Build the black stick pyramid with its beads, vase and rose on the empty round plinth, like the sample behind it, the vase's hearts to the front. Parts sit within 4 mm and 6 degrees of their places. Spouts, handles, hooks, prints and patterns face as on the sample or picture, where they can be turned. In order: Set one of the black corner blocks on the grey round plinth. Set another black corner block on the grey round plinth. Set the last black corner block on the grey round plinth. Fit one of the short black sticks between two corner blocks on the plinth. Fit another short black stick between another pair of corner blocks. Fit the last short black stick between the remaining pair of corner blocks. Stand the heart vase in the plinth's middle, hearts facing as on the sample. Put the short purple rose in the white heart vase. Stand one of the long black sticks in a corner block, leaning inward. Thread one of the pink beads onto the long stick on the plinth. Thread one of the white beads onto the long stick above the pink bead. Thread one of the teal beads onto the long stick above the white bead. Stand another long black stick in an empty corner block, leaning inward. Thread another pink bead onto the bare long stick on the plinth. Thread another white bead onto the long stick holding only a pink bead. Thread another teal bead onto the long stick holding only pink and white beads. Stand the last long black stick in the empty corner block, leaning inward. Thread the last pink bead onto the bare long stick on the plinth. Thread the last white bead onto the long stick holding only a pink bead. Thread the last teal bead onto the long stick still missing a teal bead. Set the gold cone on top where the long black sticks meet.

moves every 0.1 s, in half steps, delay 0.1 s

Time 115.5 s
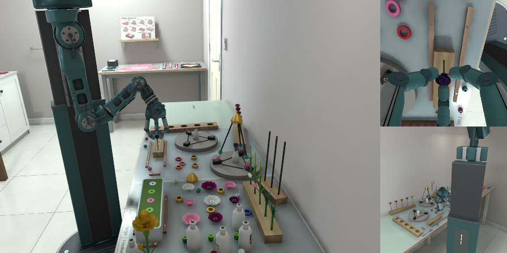C521 R461632560500600500409500541021t500482652i516509652m483510652e391604543

R500468500
R501448502
R505440504
R529448518
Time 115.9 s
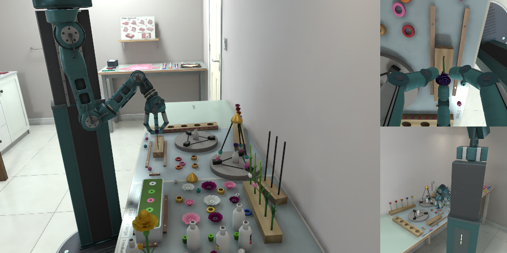C521 R461624560500600500409500541021t500482652i516509652m483510652e394604544

R556462538500500500500
R574474550
R580482556501500497500
R582484557
